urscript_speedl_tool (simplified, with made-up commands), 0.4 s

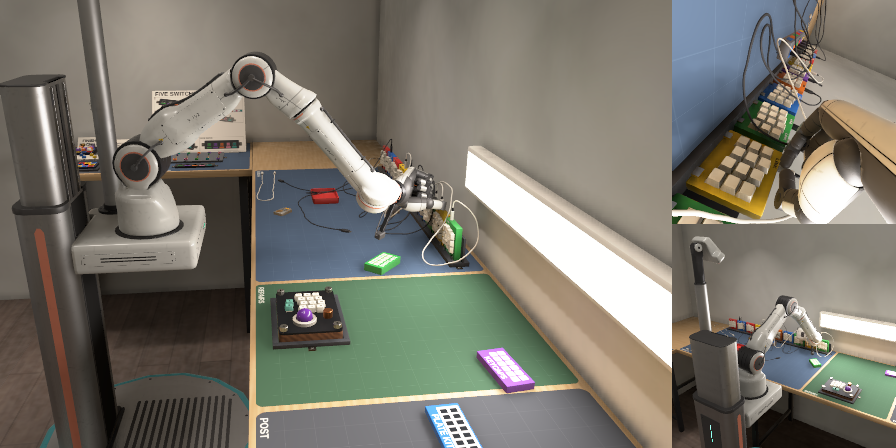R 311 546 1631, 94 28 19, -20 -1 98, 0, tips 19 56 154, 26 77 158, 9 64 89, -14 62 79, -32 60 72. Base. Camera 659, 0 35 94, 100 -1 0

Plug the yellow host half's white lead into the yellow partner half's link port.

speedl(in_tool([-0.015, 0.000, -0.002, -0.01, 0.00, 0.02]), a=5)
rq_move(255)
set_thumb([0.000, 0.000, 0.000])
set_index([0.000, 0.000, 0.000])
set_middle([0.000, 0.000, 0.000])
set_ring([0.000, 0.000, 0.000])
set_little([0.000, 0.000, 0.000])
set_base([0.000, 0.000, 0.000])
